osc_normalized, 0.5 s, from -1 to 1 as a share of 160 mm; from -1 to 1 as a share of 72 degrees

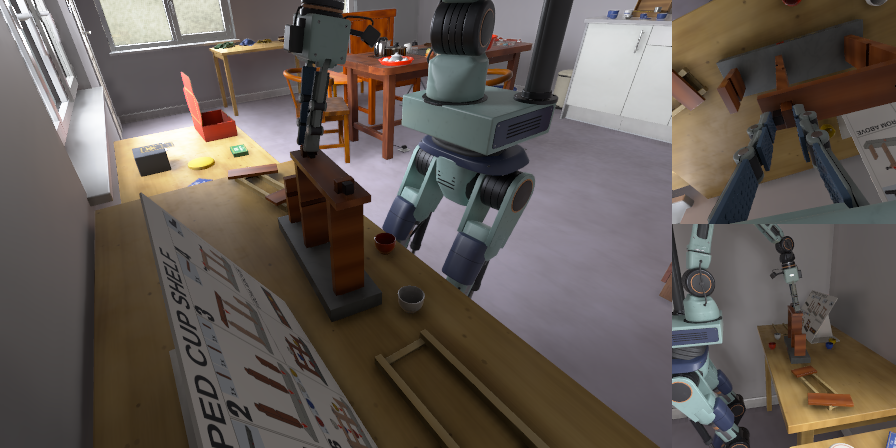R 458 61 250, 21 -3 -98, 16 99 0, 25. Base. Camera 738 610 459, -43 -73 -54, -84 54 -5

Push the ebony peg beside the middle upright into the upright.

[0.000, 0.000, -0.001, -0.004, -0.005, -0.003, 0.06, 0.000, 0.000, 0.000]
